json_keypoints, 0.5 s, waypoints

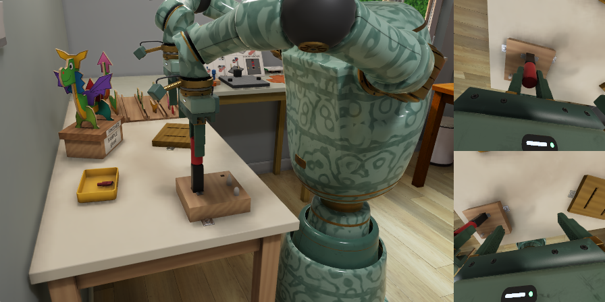R 478 -84 181, 0 1 -100, 3 -100 -1, 110. L 470 96 137, -1 0 -100, 3 -100 0, 25. Base. Camera 626 780 426, -29 -88 -39, -95 30 2
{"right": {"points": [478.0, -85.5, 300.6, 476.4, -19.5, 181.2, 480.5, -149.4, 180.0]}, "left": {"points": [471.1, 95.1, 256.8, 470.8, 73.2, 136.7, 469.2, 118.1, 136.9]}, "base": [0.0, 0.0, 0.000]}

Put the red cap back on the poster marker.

{"right": {"points": [478.0, -85.6, 300.7, 476.3, -19.5, 181.3, 480.3, -149.4, 180.1]}, "left": {"points": [470.8, 95.1, 246.9, 470.1, 85.6, 126.9, 469.5, 105.6, 127.0]}, "base": [0.3, -0.1, 0.000]}
